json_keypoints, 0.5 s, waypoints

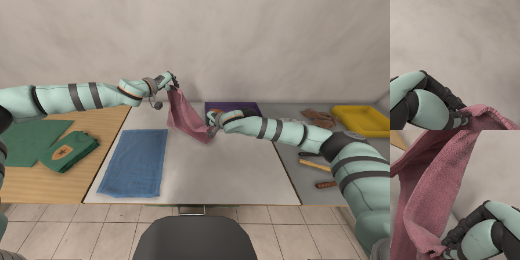R 545 -67 978, 25 10 -96, 89 36 27, 0, tips 8 30 105, 17 37 104, 3 43 107. L 609 81 1140, 54 -38 -75, -62 43 -66, 0, tips 13 -32 105, 18 -45 106, 3 -45 106. Base. Head 0 45. Camera 108 0 1436, 66 0 -75, 0 -100 0
{"right": {"points": [514.3, -78.8, 1093.4, 535.7, -70.1, 975.2, 553.6, -63.0, 980.7], "thumb": [8.4, 30.0, 105.2], "index": [17.4, 37.4, 103.6], "middle": [2.7, 43.1, 106.6]}, "left": {"points": [544.1, 127.3, 1229.8, 602.8, 85.8, 1133.2, 615.1, 77.2, 1146.6], "thumb": [12.6, -32.1, 104.8], "index": [17.9, -45.0, 106.3], "middle": [2.9, -44.7, 105.8]}, "base": [0.0, 0.0, 0.000], "head": [-0.001, 0.787]}

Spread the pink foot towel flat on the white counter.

{"right": {"points": [503.2, -154.5, 1158.4, 538.1, -136.2, 1044.6, 554.3, -127.8, 1052.7], "thumb": [19.4, 73.5, 77.7], "index": [15.2, 15.5, 88.7], "middle": [5.3, 25.6, 96.1]}, "left": {"points": [523.9, 118.2, 1247.1, 585.3, 82.3, 1149.9, 598.4, 74.8, 1163.0], "thumb": [19.2, -73.5, 77.5], "index": [14.9, -15.4, 88.9], "middle": [4.4, -30.3, 96.9]}, "base": [0.1, 0.1, 0.000], "head": [-0.002, 0.788]}
